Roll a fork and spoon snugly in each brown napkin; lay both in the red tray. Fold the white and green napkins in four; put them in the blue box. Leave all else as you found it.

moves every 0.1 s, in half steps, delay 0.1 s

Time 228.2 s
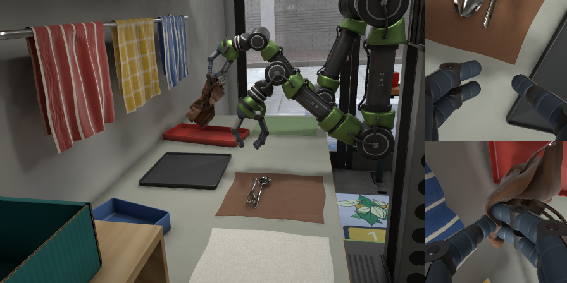C519 R496561627438577516568563462000t500492646i512505647m488507648e605592614 L523604529492600502400492496030t500524645i512477646m488477647e615598507

R516496498 L504500491
R518496498500500498500 L504500491500496500500
R518496498 L504500491
R518496498 L504500491
R518496498 L504500491500498500500
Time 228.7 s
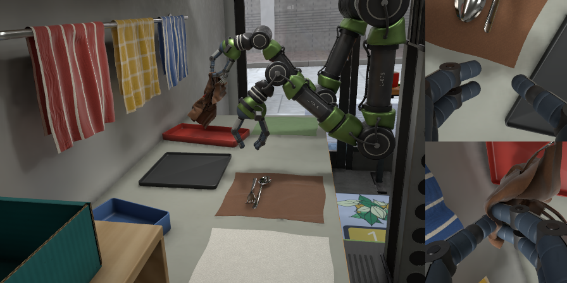C519 R499561626438577516569562462000t500492646i512505647m488507648e606592614 L523604527492600502401492494030t500524645i512477646m488477647e615598507

R518496498498500499500 L504500489500496500500
R518496496 L502500489
R516498496 L502500489
R516496496500500498500 L502500491500498502500
R518496498 L504500491500496502500
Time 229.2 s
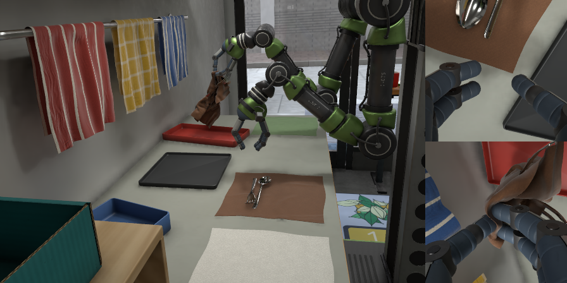C519 R502560625439578515569561462000t500492646i512505647m488507648e606592614 L523604524492600502401492492030t500524645i512477646m488477647e616598507

R518496498 L504500491
R518498498500500498500 L504500491500496500500
R518496498 L504500491
R518496498500500498500 L504502491
R518496498 L504502491500498500500
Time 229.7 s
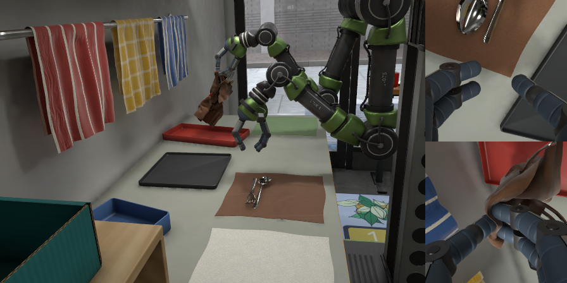C519 R505559624440579515570560462000t500492646i512505647m488507648e607592614 L523604522491600502401491490030t500524645i512477646m488477647e617598507

R518496498500500498500 L502500491500496500500
R516496498 L502500491
R516496498 L502500491
R518496496500500498500 L504500489500498500500
R518496496 L504500489
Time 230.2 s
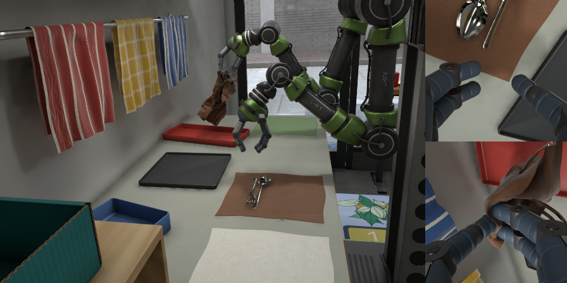C519 R508558623441580515571559462000t500492646i512505647m488507648e607593613 L523604520491600502401492488030t500524645i512477646m488477647e617598507

R518496496 L504500489500496500500
R518496498500500498500 L504500491
R518496498 L504502491500496500500
R516496498 L504502491
R516496498 L504500491500498500500
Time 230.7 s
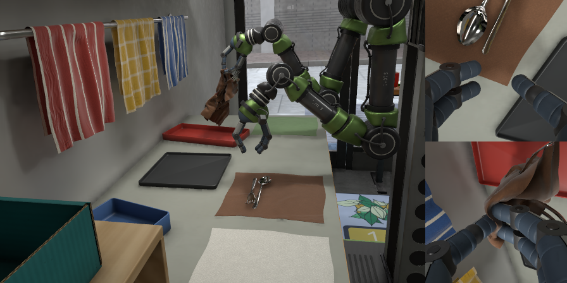C519 R511557622442580514572558461000t500492646i512505647m488507648e608593613 L524604517491600502401492486030t500524645i512477646m488477647e618598507

R516498498500500498500 L504500491500498500500
R514498499
hold
hold
L502500501
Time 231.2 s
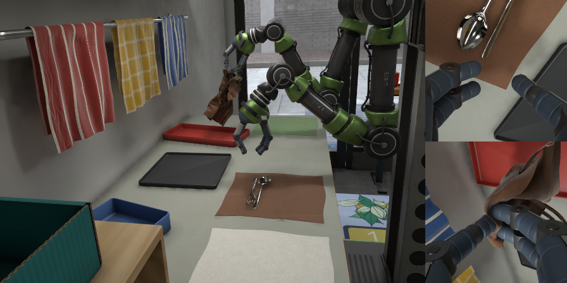C519 R513557622443581514572557461000t500492646i512505647m488507648e608593612 L524604515492600502402492484030t500524645i512477646m488477647e618598507

hold
hold
hold
hold
hold
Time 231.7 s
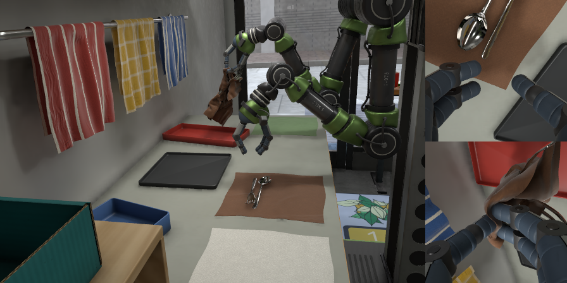C519 R513557621443581514572557461000t500492646i512505647m488507648e608593612 L524604515492600502402492484030t500524645i512477646m488477647e618598507

hold
hold
hold
hold
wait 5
B498500500
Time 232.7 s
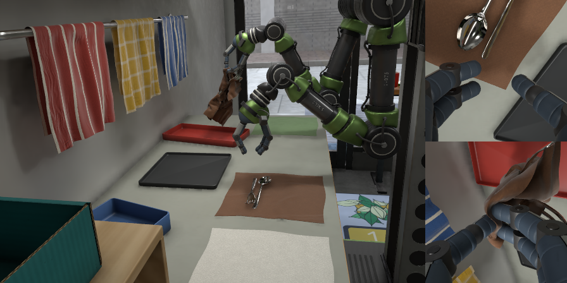C519 R513557621443581514572557461000t500492646i512505647m488507648e608593612 L524604515492600502402492484030t500524645i512477646m488477647e618598507

B497500500
B495500500
B494500500
B493500499
B492500499
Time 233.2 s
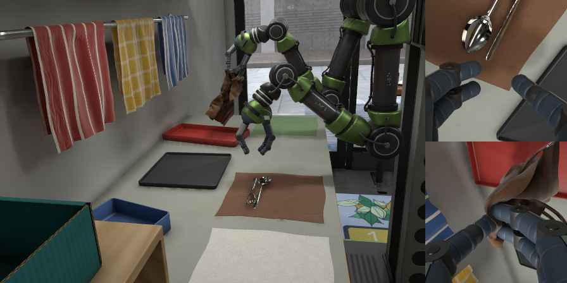C519 R516557621443581514572557461000t500492646i512505647m488507648e610593612 L526604515492600502402492484030t500524645i512477646m488477647e620598507

B491500500
B490500500
B490500500
B489500499
B488501498
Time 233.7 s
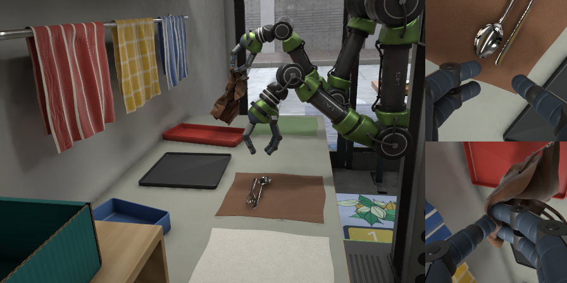C519 R520556619443581514572558462000t500492646i512505647m488507648e614593611 L531604513491600502402492484030t500524645i512477646m488477647e624598506

B488501498
B489500499
B491499500
B494500500
B496500500
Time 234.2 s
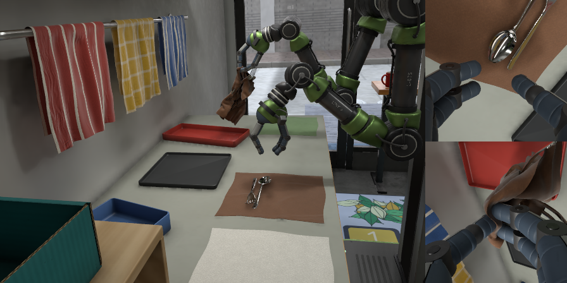C519 R527556619443581515572558461000t500492646i512505647m488507648e621593611 L537604512491600502401492485030t500524645i512477646m488477647e629598504

B497500501
B498500501
B499500500
hold
B498500500
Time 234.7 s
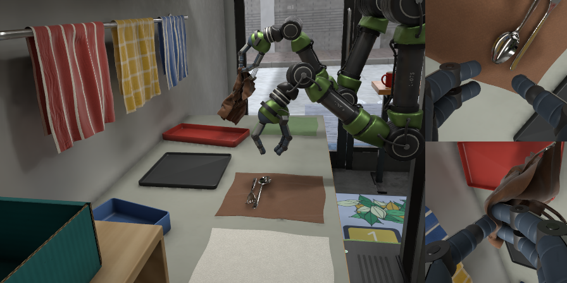C519 R528556618443581515572557461000t500492646i512505647m488507648e622593610 L538604512492600502401492485030t500524645i512477646m488477647e630598504

B496500500
B495500500
B494500500
B492500500
B491500499
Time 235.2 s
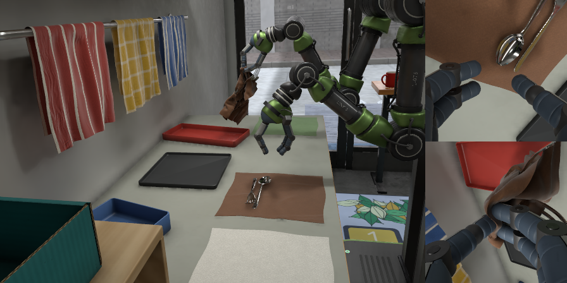C519 R530556618443581515572557461000t500492646i512505647m488507648e624593610 L540604512492600502401492485030t500524645i512477646m488477647e633598504

B491500499
B491500500
B490500500
B490500499
B491501499
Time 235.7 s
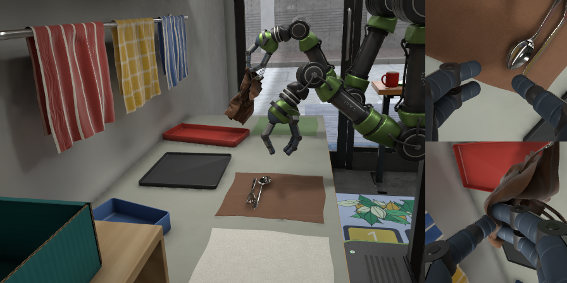C519 R535557617443581515572557461000t500492646i512505647m488507648e629593608 L544604511492600502401492485030t500524645i512477646m488477647e637598502

B492501500
B493500500
B494499500
B496500500
B497500500
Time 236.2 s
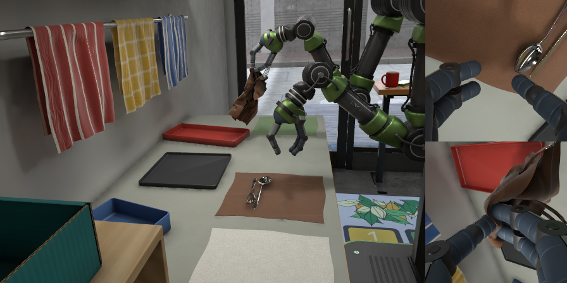C519 R539556616443581515572557461000t500492646i512505647m488507648e634593607 L549604510492600502401492485030t500524645i512477646m488477647e641598501

hold
hold
hold
R503500503
hold
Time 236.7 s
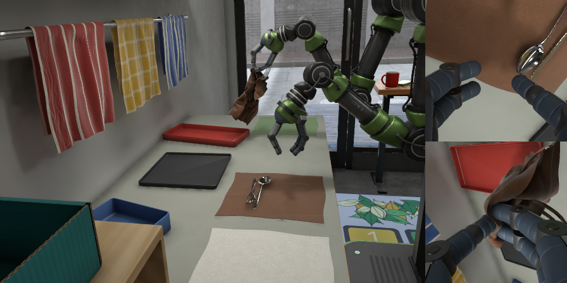C519 R540557616443581515572557461000t500492646i512505647m488507648e634593607 L549604509492600502401492485030t500524645i512477646m488477647e642598501

hold
R518502496499500494500 L492500508
R531504491495502489500 L480500513500502500500
R540504486494502485500 L473500517
R544504486494502483500 L469502518
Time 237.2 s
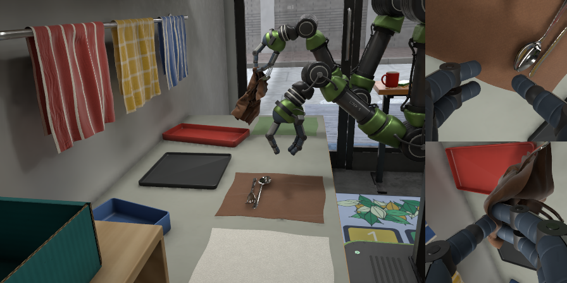C519 R543557615446583514574554460000t500492646i512505647m488507648e634593607 L547604510492600502401492486030t500524645i512477646m488477647e641598501

R546504485493502481500 L469500518498502500500
R548504485493504481500 L469500518498504500500
R546504485493504481500 L470500520
R546506485493504481500 L470500520
R546506485492502481500 L469500518500502502500
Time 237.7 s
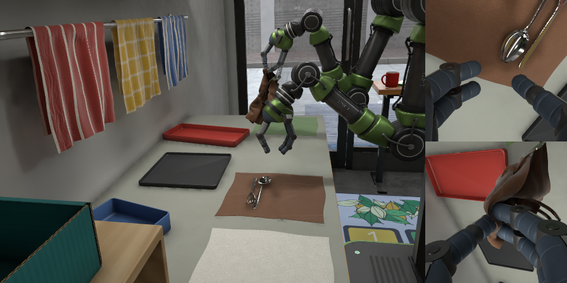C519 R552557611458590511579543456000t500492646i512505647m488507648e631592605 L540604514492600502401492488030t500524645i512477646m488477647e634598503

R544506487492502483500 L471500517
R531504493495502487500 L478500513500502500500
L490500509500502500500
hold
hold
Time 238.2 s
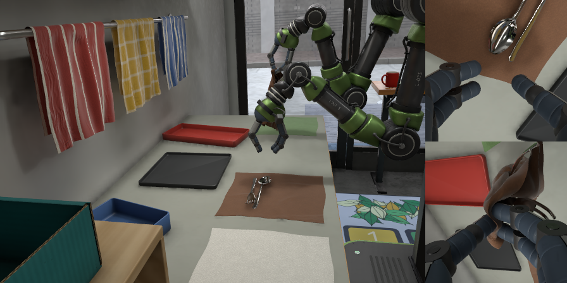C519 R558558608466594508582533453000t500492646i512505647m488507648e629591604 L535604516492600502401492489030t500524645i512477646m488477647e628598504

hold
hold
hold
hold
hold
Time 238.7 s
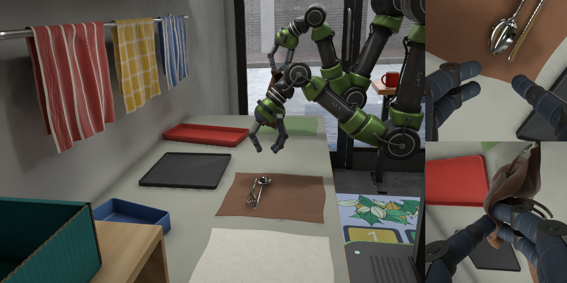C519 R558558608467594508582533453000t500492646i512505647m488507648e628590604 L535604516491600502401492489030t500524645i512477646m488477647e628598504

hold
hold
hold
hold
hold
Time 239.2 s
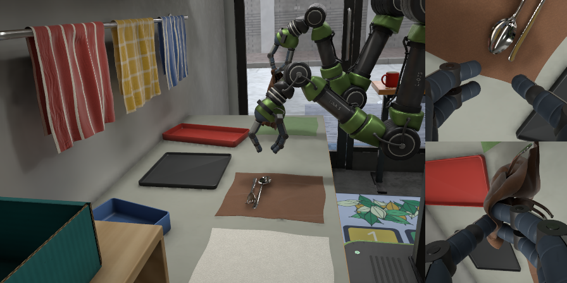C519 R558558608467594508582533453000t500492646i512505647m488507648e628590604 L535604516491600502401492489030t500524645i512477646m488477647e628598504

hold
hold
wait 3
R501520494500498498500
R500538482499496494500
R500552473498496492500
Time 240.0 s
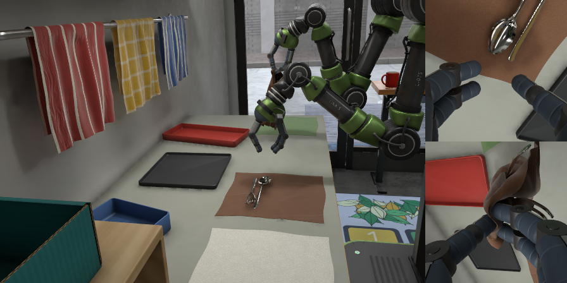C519 R558559608467594508582533453000t500492646i512505647m488507648e629591604 L535604516491600502401492489030t500524645i512477646m488477647e628598504

R499556469498496490500
R498558467500496490500
R498558466500496490500
R497554460500496490500
R495548452498494490500
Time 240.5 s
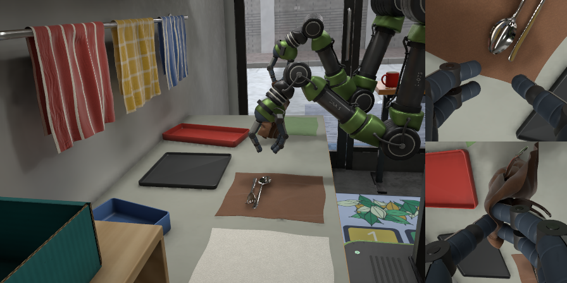C519 R558570601473596507585527455000t500492646i512505647m488507648e636593603 L535604516491600502401492489030t500524645i512477646m488477647e628598504

R494542448498494490500
R493540444498494490500
R491540445498494490500
R491540445498494490500
R492544448498494492500
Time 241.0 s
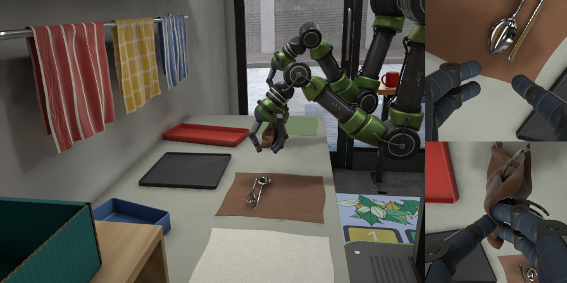C519 R556578591480598505589521458000t500492646i512505647m488507648e638594600 L535604516491600502401492489030t500524645i512477646m488477647e628598504

R492546450498494492500
R491550453498492492500
R491550455498492492500
R491550455499492494500
R489550455499492494500
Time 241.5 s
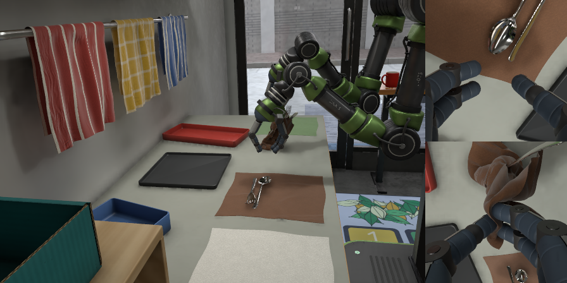C519 R554589579486599503592514463000t500492646i512505647m488507648e638593598 L536603516491600502401492489030t500524645i512477646m488477647e628598504

R489550455499492494500
R490548457498492492500
R493548463498494492500
R495548468498494492500
R496550474499496494500
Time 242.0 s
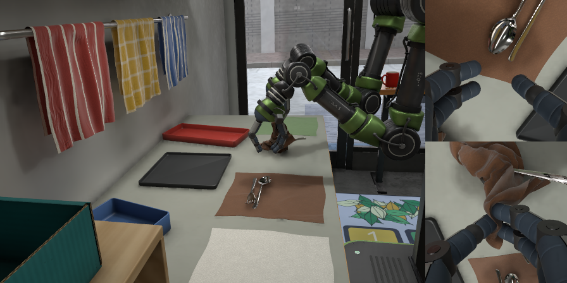C519 R551599570492600502594509468000t500492646i512505647m488507648e638593596 L535604516491600502401492489030t500524645i512477646m488477647e628598504

R496550476499496494500
R494550477497496495500
R494550477496494493500
R494548477498494492500
R497546478499496494500
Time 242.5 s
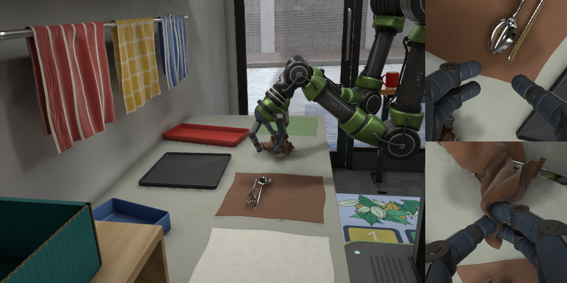C519 R550609564497600501596503471000t500492646i512505647m488507648e639593596 L536603516491600502401492489030t500524645i512477646m488477647e628598504

R499532486499498496500
R501518494
hold
hold
hold
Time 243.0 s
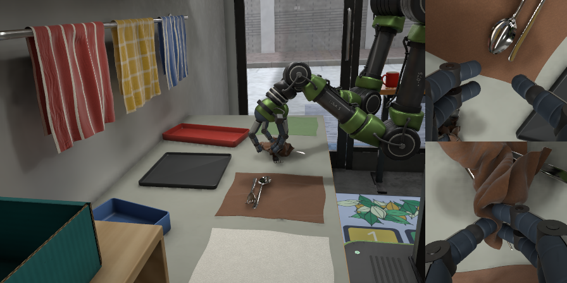C519 R549615561500600500596500473000t500493646i512505647m488507648e638593595 L536604516491600502401492489030t500524645i512477646m488477647e628598504

hold
hold
R502500500
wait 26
R506490523500502500500
R509480545500504500500
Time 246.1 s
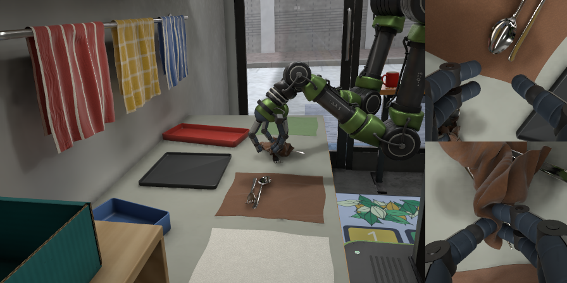C519 R549615560500600500596500473000t500493646i512505647m488507648e638593595 L535604516491600502401492489030t500524645i512477646m488477647e628598504

R512470561
R512468567500506500500
R514466567500506500500
R512468567500506500500
R511482565500506500500
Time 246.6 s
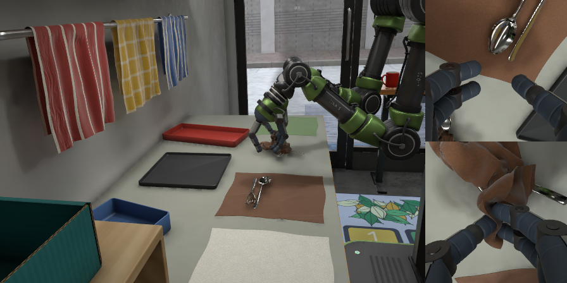C519 R551609571499600500595500470000t500492646i512505648m488507648e640594598 L536604516491600502401492489030t500524645i512477646m488477647e628598504

R513498563
R512508561500504500500
R512512561500504500500
R512514561500506500500
R513516563
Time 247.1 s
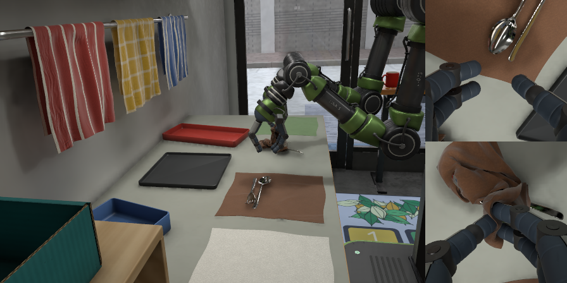C519 R553607583499600500594500467000t500492646i512505648m488507648e643595602 L535604516491600502401492489030t500524645i512477646m488477647e628598504

R513516563502504500500
R512514559502504500500
R510510541
R506506523
hold
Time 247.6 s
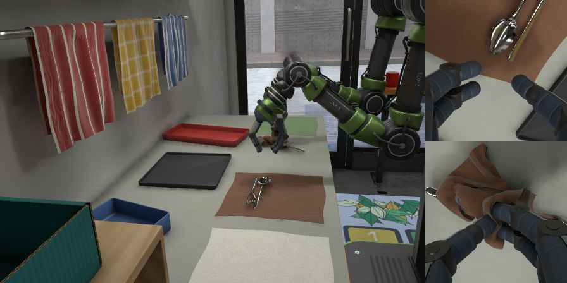C519 R555610595500600500593500463000t500492646i512505648m488507648e647596606 L536604516491600502401492489030t500524645i512477646m488477647e628598504

hold
hold
hold
hold
hold
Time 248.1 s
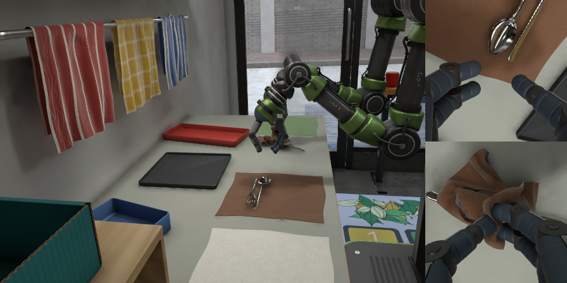C519 R555611596500600500593500463000t500492646i512505648m488507648e648596606 L535604516491600502401492489030t500524645i512477646m488477647e628598504

hold
hold
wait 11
R503502503492500502500 L512504524502494501500
R503502505484502504500 L521506544504490501500
R503502505479502505500 L527506561506486501500
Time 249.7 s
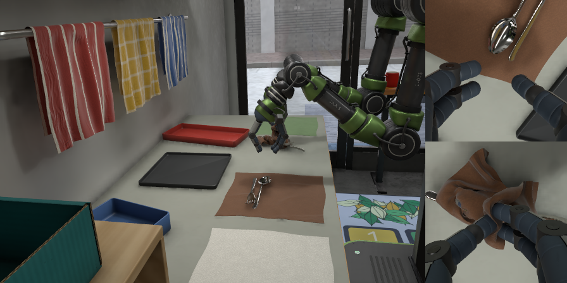C519 R555611596500600499593500463000t500492646i512505648m488507648e648596606 L536604517491600502401492488030t500524645i512477646m488477647e629598504

R503500505477502506500 L530506567508484500500
R501500506477500506500 L530506567508484500500
R501502506479500505500 L530508567510484500500
R501502504479500505500 L530508567510484500500
R503502503479502505500 L530508567508484500500
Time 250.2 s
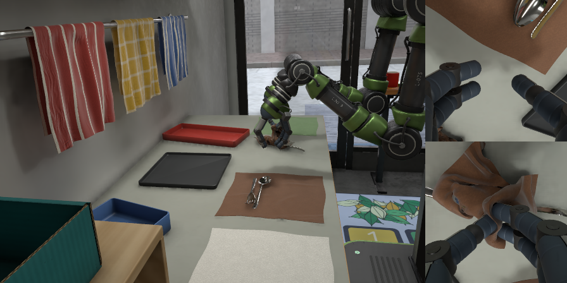C519 R555611597496599484593498463000t500493646i512505648m488507648e650597608 L541605530490599507403492477030t500524645i512477646m488477647e631598505

R503502503477502506500 L531506569508484500500
R503502505477502506500 L531506569508484500500
R503502505477500506500 L530506567510484500500
R503502505477500506500 L530508567510484500500
R503502505477502506500 L530508567508484500500
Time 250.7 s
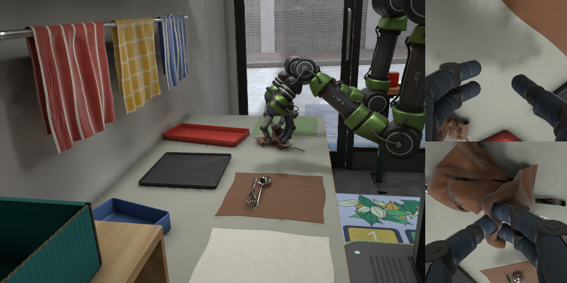C519 R555611596492595468592495462000t500493646i512505648m488507648e654597609 L547606543489599512406494466030t500524645i512477646m488477647e632598506

R503502503477502506500 L530508567508484500500
R503502503479502505500 L530506567508484500500
R503504505479500505500 L530506567508484500500
R503504503479500505500 L530508567508484498500
R501504506477500506500 L531508569510484498500
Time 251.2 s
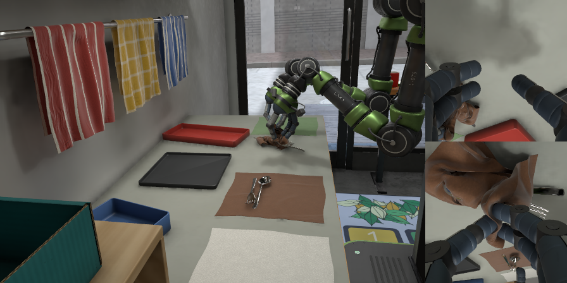C519 R555611597488588454592492462000t500493646i512505648m488507648e657598610 L553607557487598517411496454030t500524645i512477646m488477647e631598509

R501502504476502504500 L531508569510484500500
R501502506479502505500 L530506565508484500500
R503502503484502504500 L521506546506488501500
hold
R502502501496500501500
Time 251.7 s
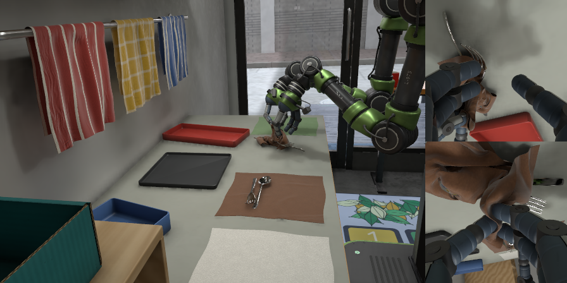C519 R555611597486580442592490463000t500493646i512505648m488507648e659598610 L558608569485597521416499445030t500524645i512477646m488477647e630597513

L503500503
hold
hold
hold
hold
hold
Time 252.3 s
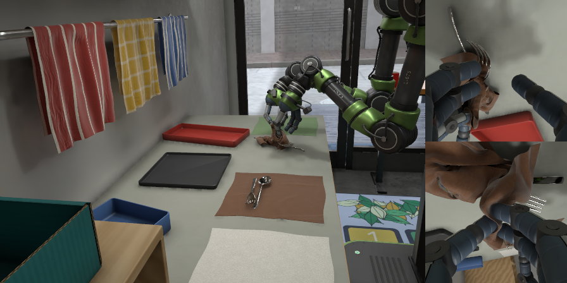C519 R555611597485579440592490463000t500493646i512505648m488507648e659598610 L559608571485597522417500444030t500524645i512477646m488477647e630597513

hold
hold
hold
hold
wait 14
L500504502504514501500
